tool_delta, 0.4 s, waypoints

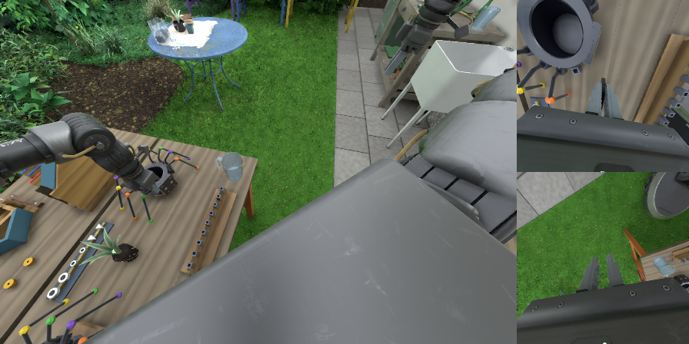R 429 293 587, -12 99 6, -45 0 -89, 16. L -385 572 289, 3 100 1, 94 -2 -33, 7. Base. Camera 720, 0 84 54, 100 0 0

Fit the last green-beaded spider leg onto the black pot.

R500500500 L500461499502500463493 B500500500
